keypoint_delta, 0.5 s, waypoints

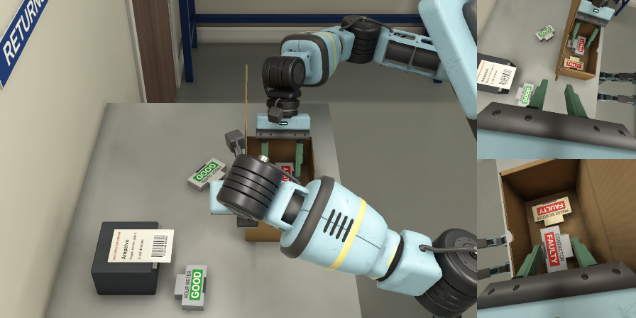R 85 879 884, -1 86 -51, -100 0 3, 58. L 6 728 650, -2 81 58, 100 2 0, 34. Base. Camera 935, -1 69 72, 100 1 0

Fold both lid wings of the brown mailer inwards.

R508400546476498498524498497 L500500500 B500500500
